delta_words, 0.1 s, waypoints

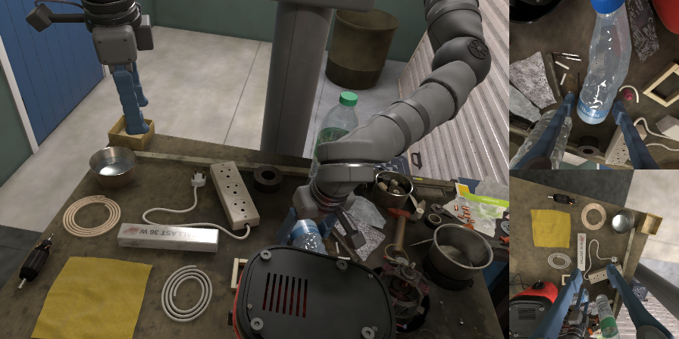R -157 357 536, 5 99 14, -21 -12 97, 50. L 153 619 530, -7 97 25, -95 1 -31, 78. Camera 648, 6 65 76, 100 -9 0

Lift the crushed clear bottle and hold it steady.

R left 1 tipaway 0 L down 1 tipleft 1
